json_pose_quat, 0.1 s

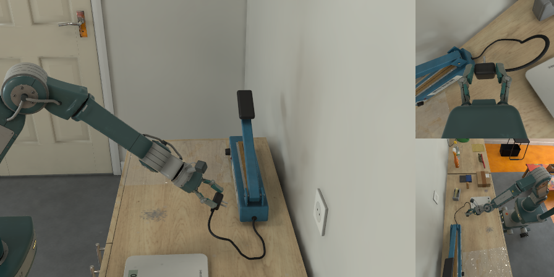R 667 82 156, 80 -12 -59, -39 -85 -35, 39. Base. Camera 617 -951 916, 2 87 -49, 100 -3 -1
{"arm": {"position": [0.667, 0.082, 0.156], "rotation": [0.066, -0.852, 0.265, -0.446], "gripper": 0.039}, "base": [0.000, 0.000, 0.000]}

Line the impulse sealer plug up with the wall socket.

{"arm": {"position": [0.683, 0.056, 0.166], "rotation": [0.118, -0.844, 0.317, -0.416], "gripper": 0.000}}
